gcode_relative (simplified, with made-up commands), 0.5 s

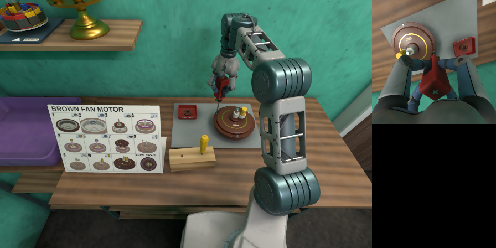R 652 121 1046, 1 0 -100, 81 58 1, 34, tips 0 -25 156, 28 0 156, 0 28 156, -26 0 157. Base. Head 9 51. Camera 15 175 1555, 62 10 -78, 16 -99 0

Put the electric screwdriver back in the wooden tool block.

G91 G1 X-26.4 Y12.1 Z29.5 A0.3 B0.1 C-10.6 S19.2
